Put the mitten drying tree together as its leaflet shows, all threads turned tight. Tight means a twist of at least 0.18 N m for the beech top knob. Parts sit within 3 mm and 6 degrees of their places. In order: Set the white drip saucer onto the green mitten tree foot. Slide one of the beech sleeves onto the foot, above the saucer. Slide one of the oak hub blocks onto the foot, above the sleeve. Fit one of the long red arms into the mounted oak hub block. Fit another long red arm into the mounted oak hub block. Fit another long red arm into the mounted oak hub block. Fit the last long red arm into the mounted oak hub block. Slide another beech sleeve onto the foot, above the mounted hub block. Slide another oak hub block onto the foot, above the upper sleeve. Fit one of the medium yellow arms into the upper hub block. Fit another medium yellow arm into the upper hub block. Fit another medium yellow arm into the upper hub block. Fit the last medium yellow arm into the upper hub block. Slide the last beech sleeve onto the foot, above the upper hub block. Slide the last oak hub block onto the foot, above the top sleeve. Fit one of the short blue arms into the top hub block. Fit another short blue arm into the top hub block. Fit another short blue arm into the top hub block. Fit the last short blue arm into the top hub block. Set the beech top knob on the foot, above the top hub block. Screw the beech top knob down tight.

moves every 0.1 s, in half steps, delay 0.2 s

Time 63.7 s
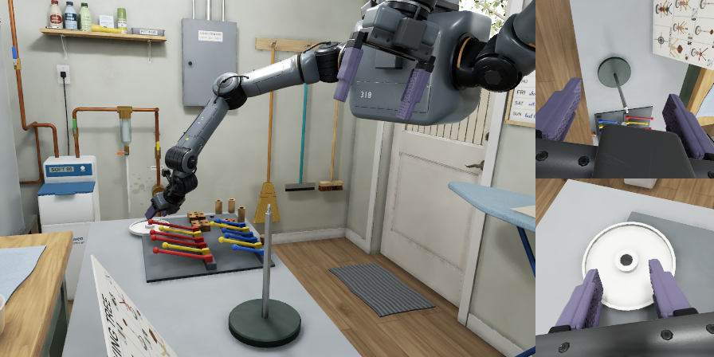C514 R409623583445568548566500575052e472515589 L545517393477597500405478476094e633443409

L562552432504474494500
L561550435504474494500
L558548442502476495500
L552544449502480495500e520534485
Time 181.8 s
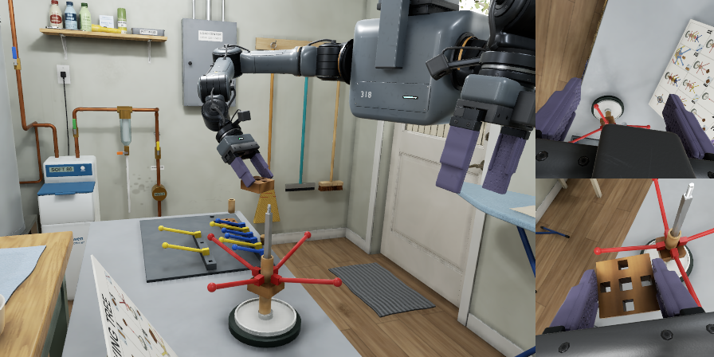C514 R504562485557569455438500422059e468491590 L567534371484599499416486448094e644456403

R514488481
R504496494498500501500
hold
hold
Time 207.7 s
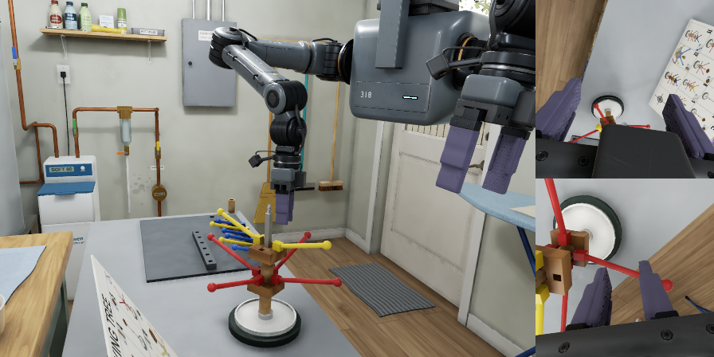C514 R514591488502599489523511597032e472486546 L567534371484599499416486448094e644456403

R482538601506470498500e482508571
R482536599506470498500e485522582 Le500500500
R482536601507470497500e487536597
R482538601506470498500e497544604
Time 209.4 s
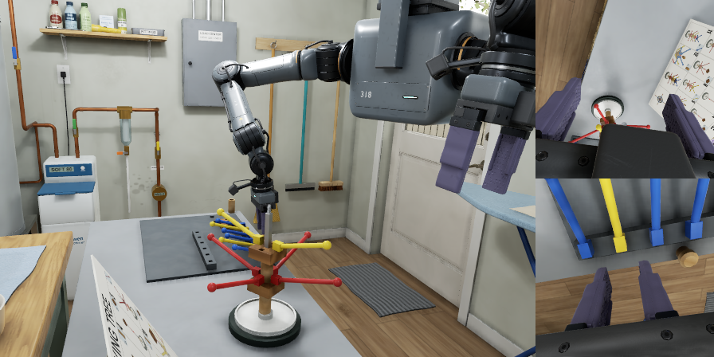C514 R504618543508600503468500595032e471505594 L567534371484599499416486448094e644456403

R455518482
R449522483
R457530486
R472534490
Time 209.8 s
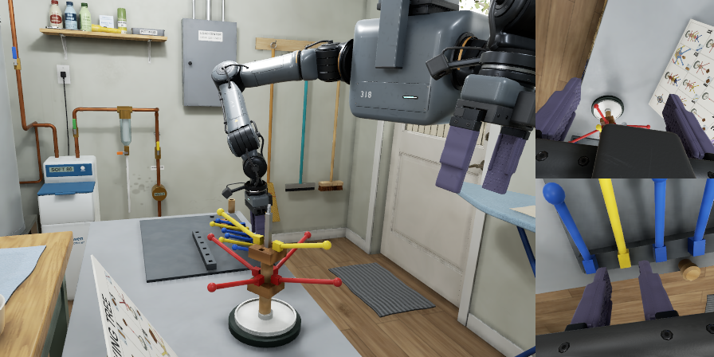C514 R495622539508600503468500595032e471506592 L567534371484599499416486448094e644456403

R489532494
R497526499
R503516501
hold
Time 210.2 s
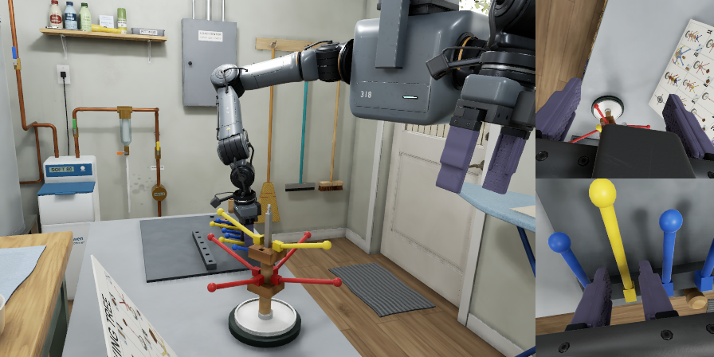C514 R491629538508600503468500595032e471509589 L567534371484599499416486448094e644456403

R498500501
R500500500500502500468
R500500500
hold
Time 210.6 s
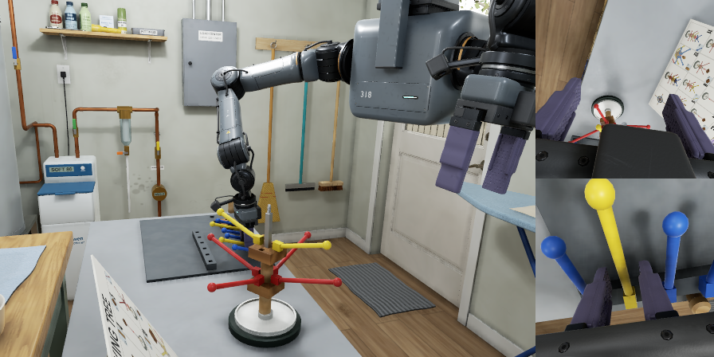C514 R491630538508600503468500595032e471510589 L567534371484599499416486448094e644456403

hold
hold
hold
hold
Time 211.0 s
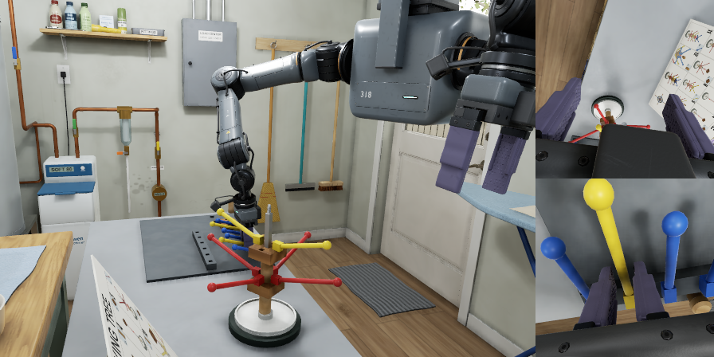C514 R491630538508600503469500595009e471510589 L567534371484599499416486448094e644456403

hold
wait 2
R500488500
R497476499e497484503
R497468499500500500500e496478506
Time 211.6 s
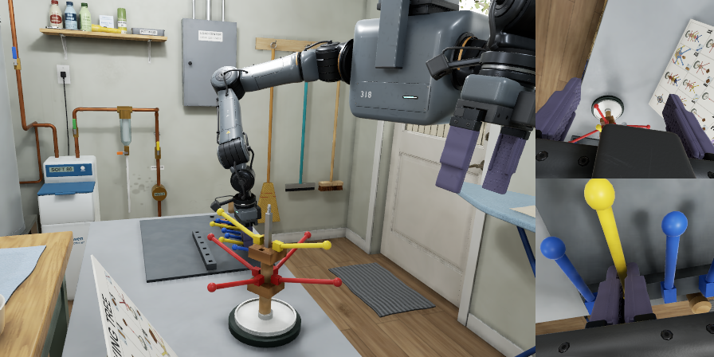C514 R492629538508600503468500595008e471509589 L567534371484599499416486447094e644456403

R497466499
R497454497
R493440490500498500500
R488428468501494502500
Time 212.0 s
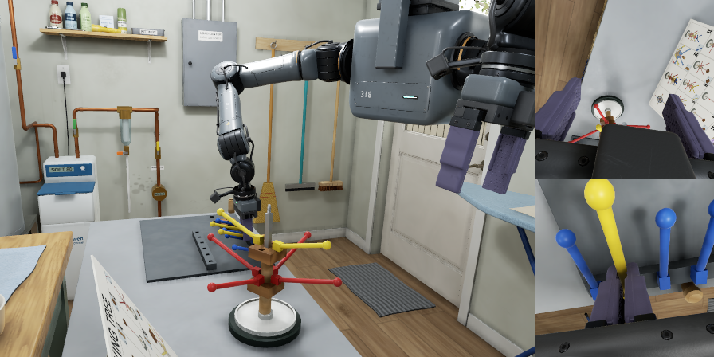C514 R491621538508600502468500595008e470504591 L567534371484599499416486448094e644456403

R485424445501488502500
R484428426500484500500e486462447
R483432420501484502500
R483434416499484503500
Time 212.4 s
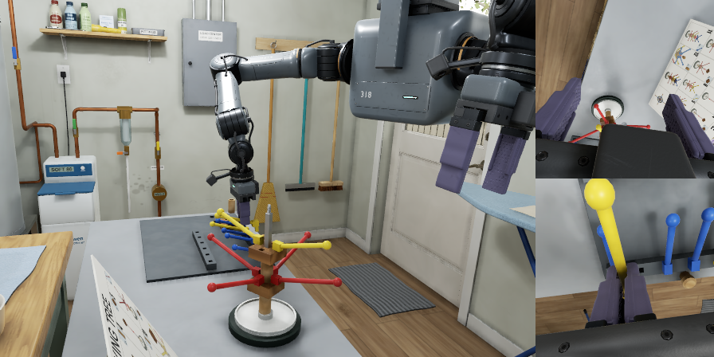C514 R487603525507600503459500591008e468497586 L567534371484599499416486447094e644456403

R483436416499482503500
R483434416499482503500
R483434414498484501500
R481436415498484501500e509446429
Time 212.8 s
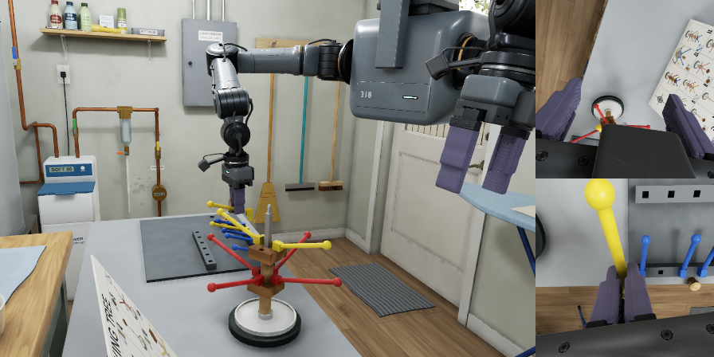C514 R484590508504600503449500586008e467490571 L567534371484599499416486448094e644456403

R481438415499482503500e514438422
R482438412499482503500e518452425
R483442409499482503500e524452424
R480450408499480503500e533452419
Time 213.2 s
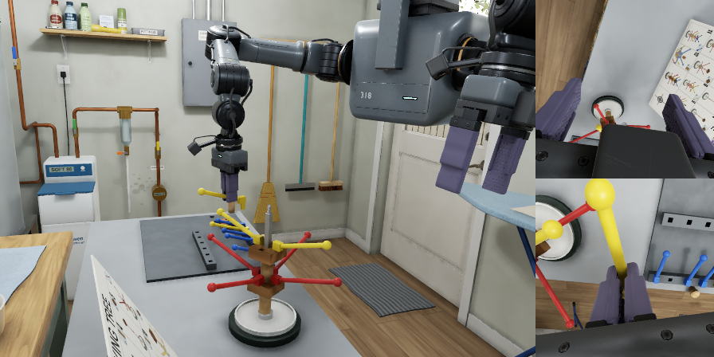C514 R480576489503600502438500579008e470479555 L567534371484599499416486448094e644456403

R479458405497480503500e537464419
R479476400496480502500
R481498399496480502500
R490522411497482503500
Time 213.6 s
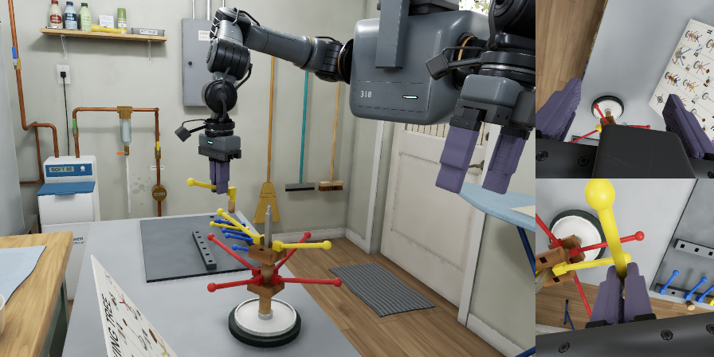C514 R475567465501600501426500567008e478472536 L567534371484599499416486447094e644456403

R502542429497486503500
R514546461499490503500
R520538487
R513522499
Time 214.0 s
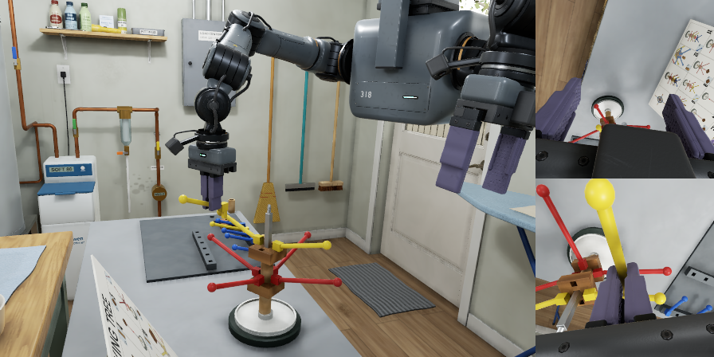C514 R476574453500600500420500560008e486478521 L567534371484599499416486448094e644456403

hold
R501500502
hold
R502500499
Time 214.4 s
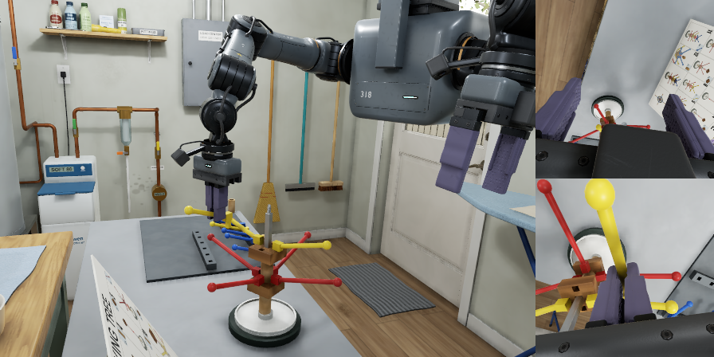C514 R478577453499600500420499559008e486479521 L567534371484599499416486448094e644456403

R513502490
R529504481
R546504471
R555506466
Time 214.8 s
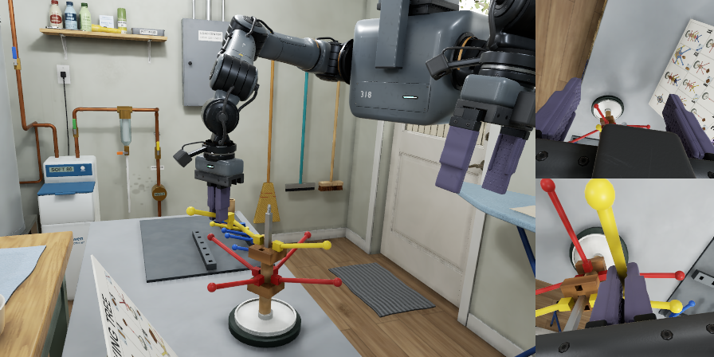C514 R482577450500600500420500559008e488480519 L567534371484599499416486447094e644456403

R560508461
R556508463
R542514471
R525522483
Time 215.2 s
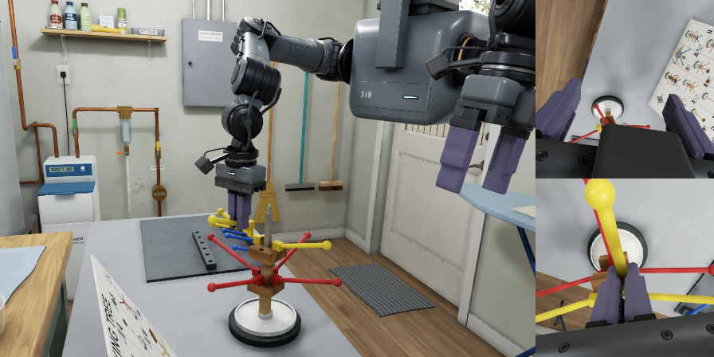C514 R494579442499600500420499559008e495482511 L567534371484599499416486447094e644456403

R512522493
R504518498
R498516501
R500514500
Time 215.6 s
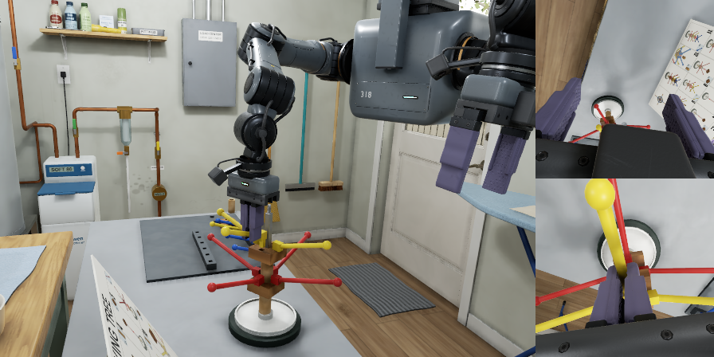C514 R497583440499600500420499559008e498485509 L567534371484599499416486448094e644456403

hold
R500502500
hold
hold
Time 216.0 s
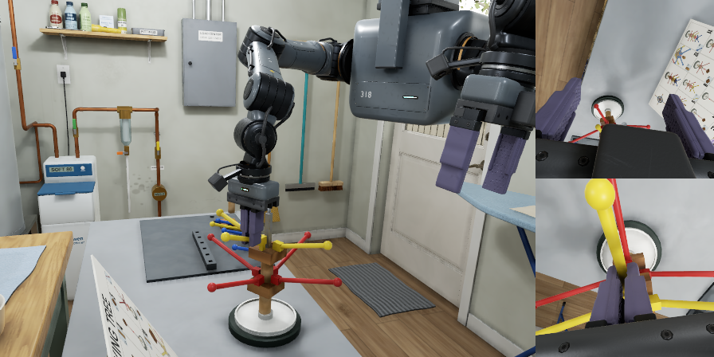C514 R497585440499600500420499559008e498486509 L567534371484599499416486448094e644456403

R500506500502502499500
R500514500
R500518500
R500516500500500500518
R500508500
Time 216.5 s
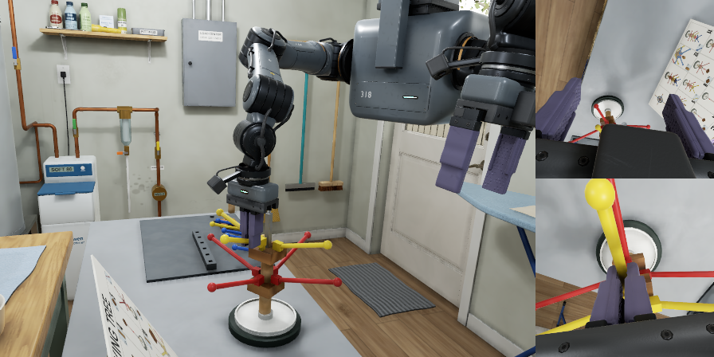C514 R497587440500600501420499560008e499488508 L567534371484599499416486447094e644456403

hold
hold
hold
hold
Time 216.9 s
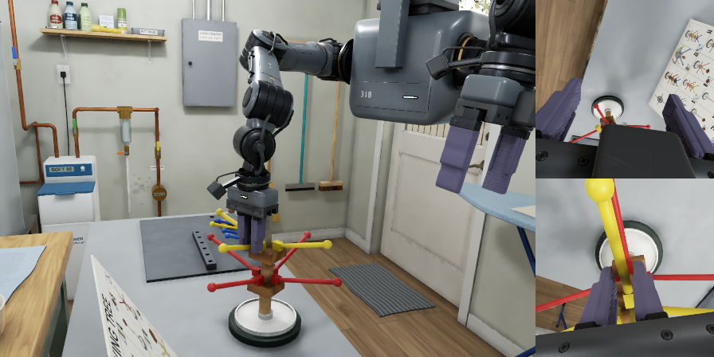C514 R497588440500600501420499560026e499489508 L567534371484599499416486448094e644456403

R497480499
R496458495500502500500
R486438488498506501500
R480432493499514498506
